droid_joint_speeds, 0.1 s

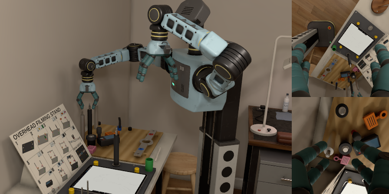R joints 89 73 -97 96 -90 82 37, 468 -390 205, 0 1 -100, -97 23 0, 43, tips 18 -30 131, 19 30 131, -19 29 131, -19 -29 131. L joints 153 61 -107 116 -46 111 59, 312 234 513, 0 0 -100, 100 0 0, 112, tips 19 66 131, 19 -66 131, -19 -66 131, -19 66 131. Torso joints 745. Base. Camera 753 1418 820, -31 -91 -29, -95 31 4

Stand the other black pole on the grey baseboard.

[-0.12, 0.16, 0.00, -0.12, -0.01, -0.12, -0.28, 0.62, 0.000, 0.000, 0.000, 0.000, 0.000, 0.000, 0.000, 0.000, 0.000, 0.000, 0.000, 0.000, 0.00, 0.00, 0.00, 0.00, 0.00, 0.00, -0.01, 0.00, 0.000, 0.000, 0.000, 0.000, 0.000, 0.000, 0.000, 0.000, 0.000, 0.000, 0.000, 0.000, 0.000, 0.000, 0.000, 0.00]
